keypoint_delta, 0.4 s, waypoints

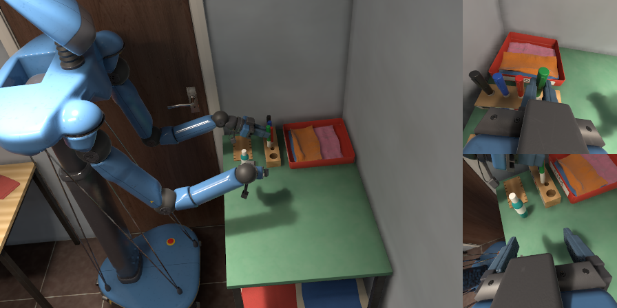R -46 1289 1219, 11 71 70, 99 0 -16, 94. L 22 1297 1462, 90 44 -3, -3 0 -100, 17. Base. Camera 2217, -8 69 72, 99 11 0

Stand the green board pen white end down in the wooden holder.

L512509500501497504501497494 B500500500
